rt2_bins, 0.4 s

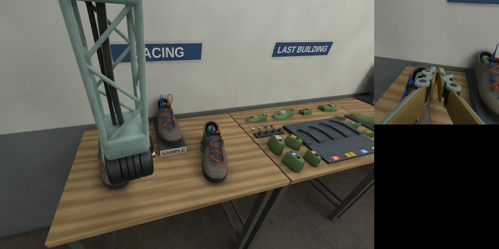R 889 258 199, 92 13 -36, 11 -99 -8, 5. Camera 305 176 585, 79 -25 -56, -28 -96 3

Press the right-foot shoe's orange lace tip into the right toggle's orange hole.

0 138 161 126 122 70 130 255
